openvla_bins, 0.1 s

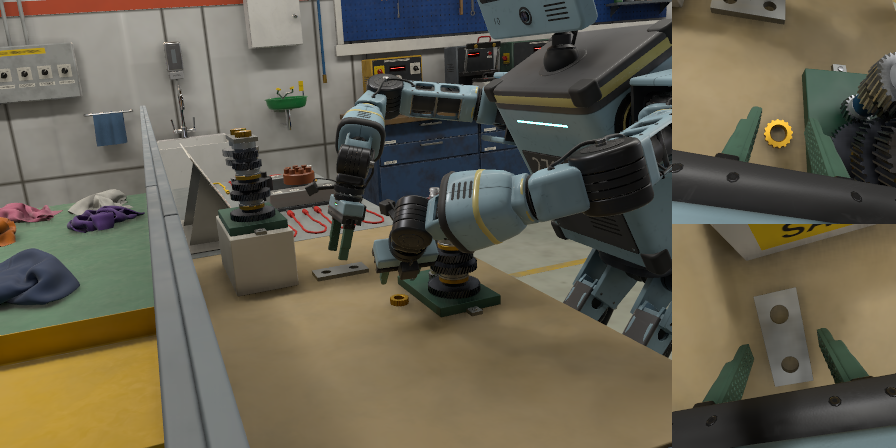R 5 61 1381, -17 97 19, -29 -23 93, 70. L 123 102 1179, -4 50 86, 99 -12 11, 47. Base. Camera 475, -8 -96 -26

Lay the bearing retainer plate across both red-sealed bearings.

129 131 129 128 128 128 162 128 128 128 128 128 128 110 128 128 128
